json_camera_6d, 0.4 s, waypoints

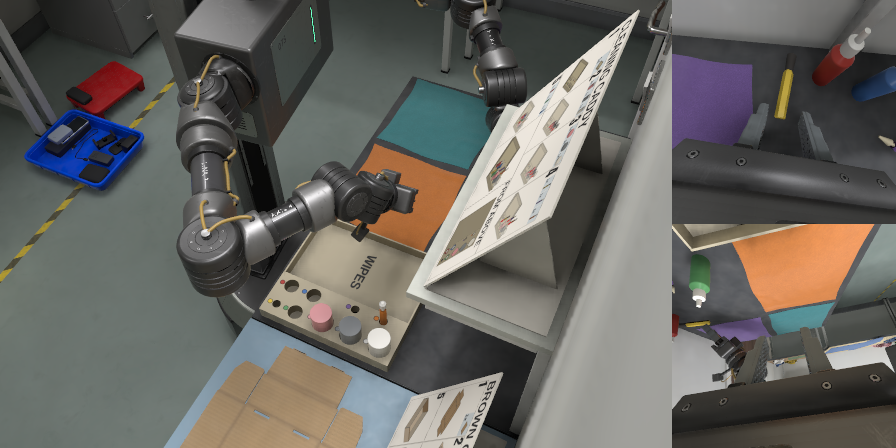R 129 -68 1369, 35 -10 93, -90 -30 31, 41. L 474 -61 1518, 53 76 37, -63 65 -43, 39. Base. Camera 1253, -8 -60 -80
{"right": {"position": [0.129, -0.068, 1.369], "rotation": [-0.245, 0.950, 0.195, -0.904, -0.297, 0.307], "gripper": 0.041}, "left": {"position": [0.474, -0.061, 1.518], "rotation": [0.565, 0.004, -0.825, -0.628, 0.650, -0.427], "gripper": 0.039}, "base": [0.000, 0.000, 0.000]}

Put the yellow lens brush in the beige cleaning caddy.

{"right": {"position": [0.128, -0.068, 1.369], "rotation": [-0.245, 0.950, 0.196, -0.904, -0.297, 0.307], "gripper": 0.041}, "left": {"position": [0.476, -0.057, 1.520], "rotation": [0.562, -0.002, -0.827, -0.627, 0.651, -0.428], "gripper": 0.039}, "base": [0.000, 0.000, 0.000]}
